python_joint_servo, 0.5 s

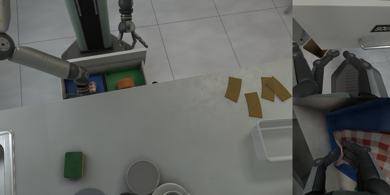R joints 68 14 -130 87 -26 -56 -29, 539 -80 602, 63 -3 -77, -77 -1 -63, 2, tips 0 -10 145, 23 9 147, 0 10 147, -23 8 146. L joints -27 46 -77 116 68 -16 109, 203 182 645, 76 -10 -64, -13 -99 0, 8, tips 0 14 145, 23 -103 129, 0 -12 146, -23 -103 129. Torso joints 686. Base. Camera 927 49 1786, -34 14 -93, 21 98 7
right.servo_j([1.194, 0.250, -2.269, 1.516, -0.459, -0.975, -0.504])
right.gripper.move(0.002)
right.move_thumb(0.000, -0.010, 0.145)
right.move_index(0.023, 0.009, 0.147)
right.move_middle(0.000, 0.010, 0.147)
right.move_ring(-0.023, 0.008, 0.146)
left.servo_j([-0.472, 0.807, -1.342, 2.018, 1.186, -0.271, 1.898])
left.gripper.move(0.008)
left.move_thumb(0.000, 0.014, 0.145)
left.move_index(0.023, -0.103, 0.129)
left.move_middle(0.000, -0.012, 0.146)
left.move_ring(-0.023, -0.103, 0.129)
torso.move(0.686)
base.move(0.000, 0.000, 0.000)

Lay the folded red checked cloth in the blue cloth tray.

right.servo_j([1.196, 0.240, -2.295, 1.515, -0.424, -1.003, -0.506])
right.gripper.move(0.006)
right.move_thumb(0.000, -0.012, 0.145)
right.move_index(0.023, 0.010, 0.147)
right.move_middle(0.000, 0.011, 0.147)
right.move_ring(-0.023, 0.011, 0.146)
